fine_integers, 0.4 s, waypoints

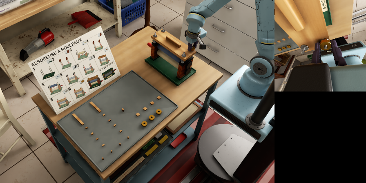R 401 124 208, 0 0 -100, -14 -99 0, 26. Base. Camera -169 1056 1168, 45 -43 -78, -69 -72 0
40063,12432,20803,31324,-2265,13,2594,0,0,0

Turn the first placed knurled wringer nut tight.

40774,11931,20896,27582,-15013,13,0,2,13,1
